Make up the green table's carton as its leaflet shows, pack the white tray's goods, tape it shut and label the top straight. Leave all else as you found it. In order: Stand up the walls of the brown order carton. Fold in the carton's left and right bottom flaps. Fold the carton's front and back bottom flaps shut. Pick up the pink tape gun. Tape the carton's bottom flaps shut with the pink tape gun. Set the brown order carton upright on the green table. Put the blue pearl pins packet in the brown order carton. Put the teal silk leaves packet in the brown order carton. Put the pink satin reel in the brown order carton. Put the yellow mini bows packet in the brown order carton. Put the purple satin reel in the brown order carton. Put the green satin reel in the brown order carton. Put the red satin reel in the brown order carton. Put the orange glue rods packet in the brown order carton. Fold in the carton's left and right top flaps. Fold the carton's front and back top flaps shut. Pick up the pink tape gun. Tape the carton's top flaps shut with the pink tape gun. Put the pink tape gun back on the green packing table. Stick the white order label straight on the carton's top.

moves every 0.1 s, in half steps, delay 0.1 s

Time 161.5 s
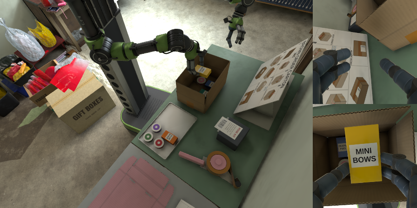C557 R532696425527594480440500420041t500471645i512529646m488529646e420649423 L582704469483543411454576546044t500531645i512471646m488470646e521632517

R578500570
hold
Rt500509498i500493499
hold
R496498499
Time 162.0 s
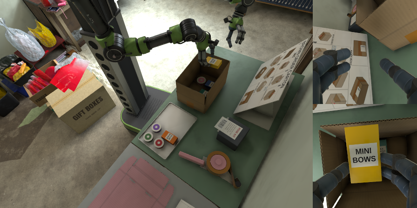C557 R542696433528594478440499420041t500471645i512529647m488529646e430648424 L582704469483543411454576546044t500531645i512471646m488470646e521632517

R496498499501500498500
hold
R498500499
hold
R500522500502500501500
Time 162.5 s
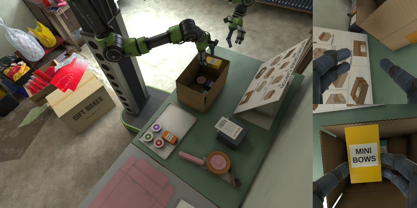C557 R542696434529593479440500420041t500471645i512529647m488529646e429648424 L582704469483543411454576546044t500531645i512471646m488470646e521632517

R504564501503500503500
R508602502505500506500
R510624503504500507500
R512630503506500508500
R509634505507500506500
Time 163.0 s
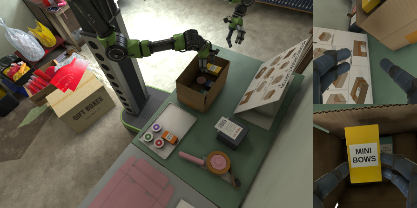C557 R544715434525595481441499420041t500471645i512529647m488529646e435647424 L582704469483543411454576546044t500531645i512471646m488470646e521632517

R509630505507502506500
R505624504
R503606503503500503500
R500584500501500502500
R498554499t500505499i500496499m500496499
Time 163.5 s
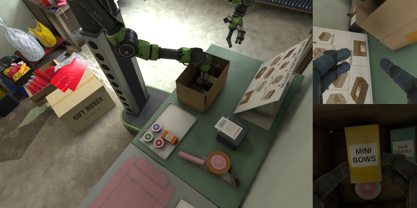C557 R546740435521596484440500420041t500471645i512529647m488529646e448644425 L582704469483543411454576546044t500531645i512471646m488470646e521632517

R498528499t500499500i500499500m500499500
Rt500498500i500502500m500501500
Rt500497500i500503500m500503500
Rt500497500i500504500m500504500
Rt500495500i500505500m500505500
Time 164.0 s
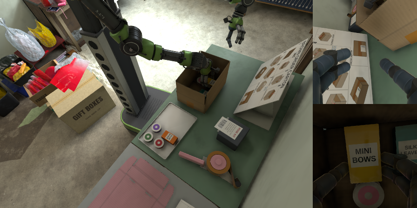C557 R546744435521597484440500420047t500468645i512532647m488532646e451643425 L582704469483543411454576546044t500531645i512471646m488470646e521632517

hold
Ri500502500m500502500
hold
R496498499
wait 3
R496466499
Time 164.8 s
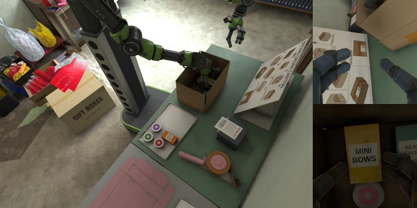C557 R546744435521597484440500420054t500464645i512535647m488535646e451643425 L582704469483543411454576546044t500531645i512471646m488470646e521632517

R494430498499500498500
R490394497497500495500
R485376496495500494500
R483366493496500493500
R483362493494500492500
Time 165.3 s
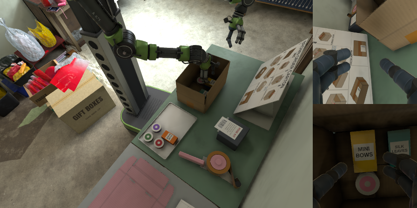C557 R545727435523596483440500420054t500464645i512535647m488535646e438647425 L582704469483543411454576546044t500531645i512471646m488470646e521632517

R483362493494500492500
R479366488492500491500t500495500i500504500m500504500
R454390458491492495500i500505500m500505500
R425420426491482502500i500504500
R402450399490474505500
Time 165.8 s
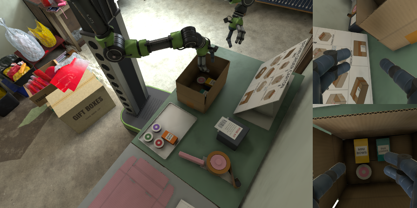C557 R540701431529593479442499418061t500460645i512539647m488538646e425649423 L583704469483543411454576546044t500531645i512471646m488470646e521632517

R391470387490470507500
R383486385488468507500
R381496387488466507500
R378508390489466509500
R377518392491466510500
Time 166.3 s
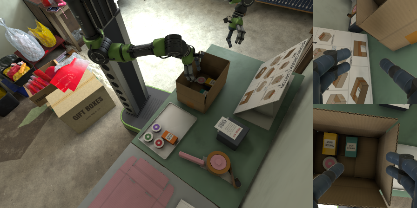C557 R517696408530593478461491408063t500459645i512540647m488540646e409649425 L582704469483543411454576546044t500531645i512471646m488470646e521632517

R380536397492468512500
R383552400496470515500
R388572405497472518500
R392586411500472521500
R399600419502472521500
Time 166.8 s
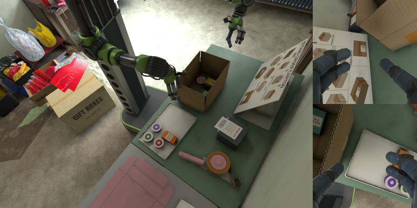C557 R494705388526595481483485403063t500459645i512540647m488540646e406648431 L582704469483543411454576546044t500531645i512471646m488470646e521632517

R401608426504470522500
R401614432507468521500
R400614436507466519500
R401610440508464515500
R405598448507466512500
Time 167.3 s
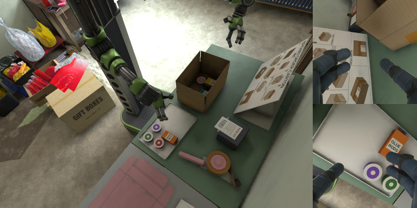C557 R473727373516598489507488401063t500459645i512540647m488540646e414649427 L582704469483543411454576546044t500531645i512471646m488470646e521632517

R431568466504474507500
R459536482
hold
hold
hold
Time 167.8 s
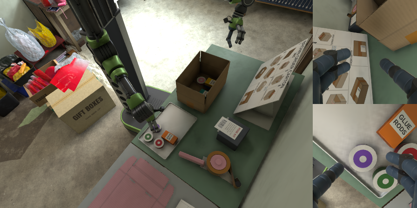C557 R462738368514599493521491403063t500459645i512540647m488540646e417649423 L582704469483543411454576546044t500531645i512471646m488470646e521632517

hold
R501524498509500511500
R501546498515500521500
R501560496515500519500
R499558498509500513500t500504500i500496500m500496500
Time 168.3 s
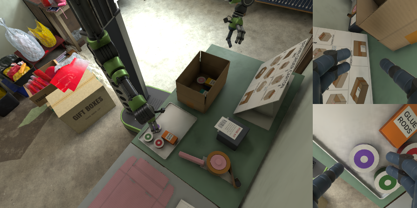C557 R463743368507600498522497402063t500459645i512540647m488540646e422649416 L582704469483543411454576546044t500531645i512471646m488470646e521632517

R498542499t500505500i500495500m500495500
Rt500505500i500495500m500495500
Rt500505500i500495500m500495500
Ri500497500m500498500
Rt500515497i500488498m500489498
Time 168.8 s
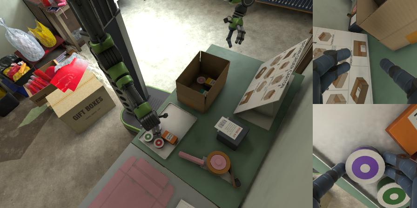C557 R462750368503600501522500402052t500465645i512534647m488534647e425648411 L582704469483543411454576546044t500531645i512471646m488470646e521632517

Rt500527492i500479495m500480495
Rt500529490i500475493m500477494
Rt500523492i500478494m500481495
Rt500521494i500480495m500482496
R498494501t500517496i500483496m500485497
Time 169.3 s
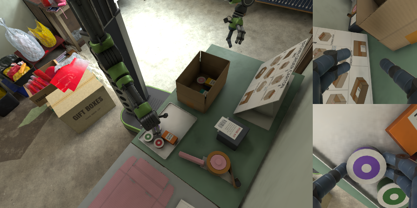C557 R463750368503600501522500402047t500469644i512534647m488532646e425648411 L582704469483543411454576546044t500531645i512471646m488470646e521632517

R498468501t500515497i500485497
R503438505498502499500t500514497m500487498
R529416523489512495500t500514497m500488498
R558406546480522490500t500513497i500486497m500489498
R577402566475532486500
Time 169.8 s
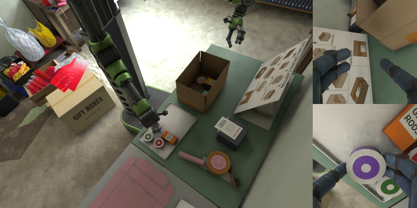C557 R465740369504600497518497402048t500468645i512534647m488532646e419649420 L582704469483543411454576546044t500531645i512471646m488470646e521632517

R587398575476538483500i500487497
R587394579483542480500t500512498
R586392577490542478500
R582392576497540480500
R582392578503538482500
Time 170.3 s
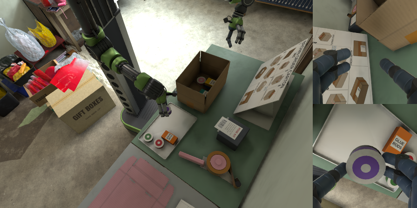C557 R483719383512597481491482402048t500467645i512533646m488532646e408648430 L582704469483543411454576546044t500531645i512471646m488470646e521632517

R583396580509536484500
R588402586512536487500
R595416590515534490500
R601434596519534493500
R604458603520534495500
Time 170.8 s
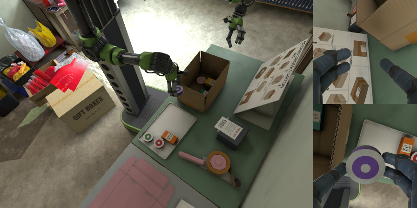C557 R502699399515597482465489407048t500467645i512533646m488532646e408649427 L582704469483543411454576546044t500531645i512471646m488470646e521632517

R605478611519534499500
R602492617518534501500
R594498614516534503500
R565500585510524501500
R536500550506514500500
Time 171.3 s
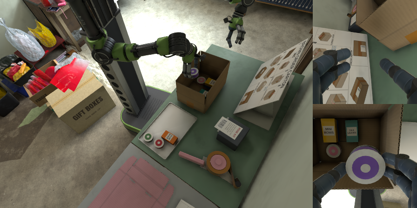C557 R523696421511599490443498418048t500467645i512533646m488532646e422649423 L582704469483543411454576546044t500531645i512471646m488470646e521632517

hold
hold
hold
hold
R494540498502500501500
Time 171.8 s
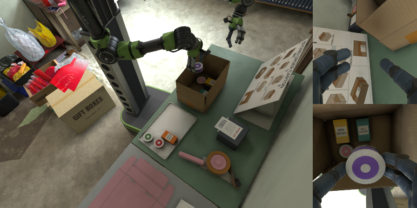C557 R526696425511599492440500420048t500467645i512533646m488532646e423649423 L582704469483543411454576546044t500531645i512471646m488470646e521632517

R492578500503500503500
R487610501505500506500
R487618501506500508500
R487622501
R487624501505500506500
